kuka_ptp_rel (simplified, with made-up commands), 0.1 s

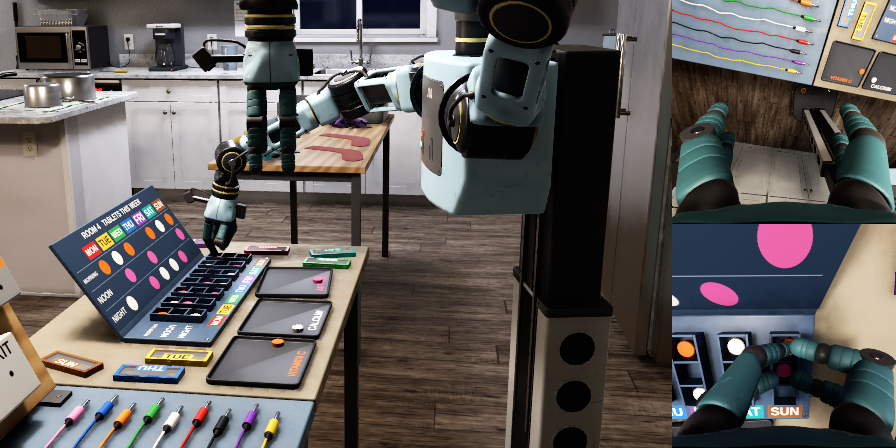R joints 80 64 -108 72 -91 52 -69, 530 -469 35, 20 -4 -98, -18 -98 0, 0, tips 1 3 131, 19 13 106, -19 13 105, -19 -13 105. L joints 3 125 20 116 -49 93 -58, 358 312 400, 0 0 -100, 0 -100 0, 112, tips 19 66 131, 19 -66 131, -19 -66 131, -19 66 131. Torso joints 734. Base. Camera 318 1277 572, -3 -96 -26, -100 4 -1

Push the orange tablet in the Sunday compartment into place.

R: PTP_REL {A1 0.12, A2 0.08, A3 0.03, A4 0.12, A5 -0.04, A6 0.13, A7 0.04}
